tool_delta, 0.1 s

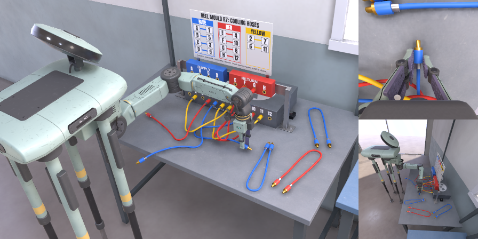R 161 1172 1340, 1 100 -1, -54 0 -84, 16. Base. Camera 1210, -7 60 80, 99 11 0

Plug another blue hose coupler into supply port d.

R500500469500500500484
